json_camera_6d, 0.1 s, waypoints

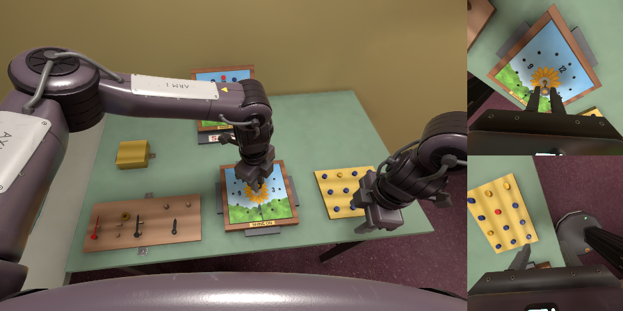R 303 146 554, 0 55 83, -13 82 -55, 60. L 67 79 644, 14 64 75, 63 -65 44, 20. Base. Head 0 56. Camera 658, 0 -56 -83
{"right": {"position": [0.303, 0.146, 0.554], "rotation": [0.991, 0.110, -0.071, -0.131, 0.825, -0.550], "gripper": 0.060}, "left": {"position": [0.067, 0.079, 0.644], "rotation": [-0.767, -0.412, 0.493, 0.627, -0.647, 0.435], "gripper": 0.020}, "base": [0.000, 0.000, 0.000], "head": [-0.002, 0.978]}

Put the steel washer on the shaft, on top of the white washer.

{"right": {"position": [0.303, 0.146, 0.554], "rotation": [0.991, 0.114, -0.071, -0.134, 0.825, -0.548], "gripper": 0.060}, "left": {"position": [0.067, 0.080, 0.644], "rotation": [-0.770, -0.413, 0.487, 0.624, -0.649, 0.435], "gripper": 0.016}, "base": [0.000, 0.000, 0.000], "head": [-0.001, 0.978]}
